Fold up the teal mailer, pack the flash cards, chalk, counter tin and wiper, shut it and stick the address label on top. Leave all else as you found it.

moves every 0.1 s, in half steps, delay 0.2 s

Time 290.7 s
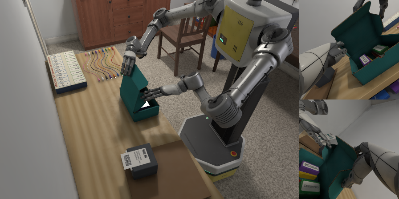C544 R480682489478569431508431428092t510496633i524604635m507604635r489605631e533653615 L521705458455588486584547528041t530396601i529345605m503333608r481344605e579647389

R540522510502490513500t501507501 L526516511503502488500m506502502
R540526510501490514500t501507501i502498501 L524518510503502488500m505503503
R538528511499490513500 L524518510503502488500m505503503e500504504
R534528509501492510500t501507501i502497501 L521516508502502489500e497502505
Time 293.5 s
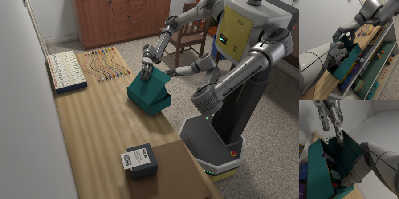C544 R502698500475566429511429430089t510498634i521607634m506601635r489597631e553666625 L545702499476597501597524496040t530396601i529345604m506333610r481346609e566652410

Ri504495501 Lr500497496e495490497
Lr500496495
Rt500501500 Lm500501500r500496494
R505510496498498503500 Lm500501500r500495494
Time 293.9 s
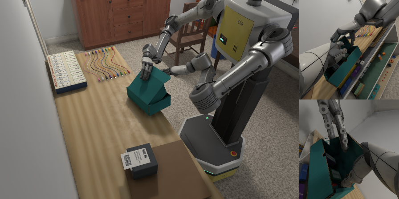C544 R502698499475567430510430430091t510497634i520608634m506602635r489597631e553666625 L541702499475597501597525496038t530396601i529345604m504337614r481346608e565651411

Lm500501500
Lm500494493
L501498498500498500500m500493492
R506510494501498505500 L502506501500496500500
